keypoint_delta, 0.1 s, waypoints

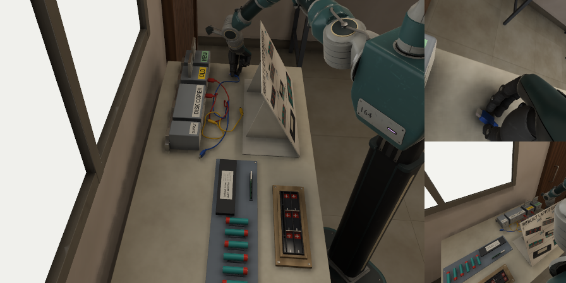R 97 991 1375, -7 94 -34, 45 33 83, 17, tips 15 31 125, 24 63 125, 6 63 126, -10 40 66, -21 39 60. Base. Camera 1012, 0 71 70, 100 -1 0

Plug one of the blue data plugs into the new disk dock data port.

R488497475516517534524505544t500500499i500502501m500500500r500499501l500500500 B500500500
